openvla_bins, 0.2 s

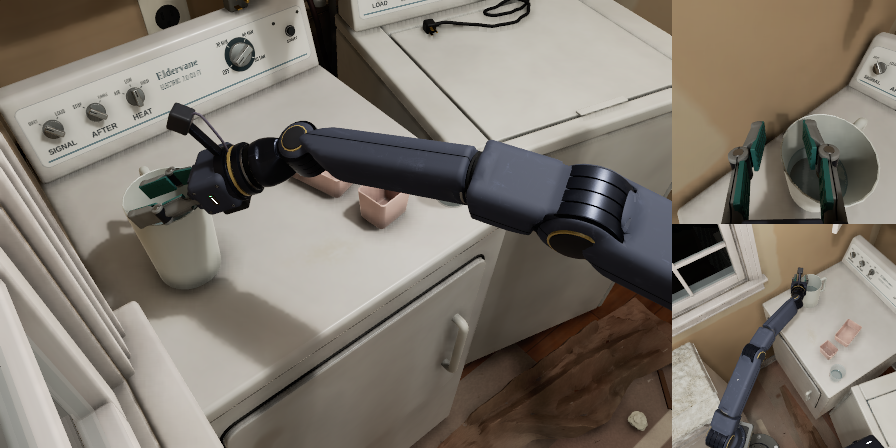R -241 -28 701, -91 25 34, 4 -75 66, 40. Camera 1618, -3 -66 -75

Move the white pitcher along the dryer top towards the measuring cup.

125 132 132 128 128 128 106
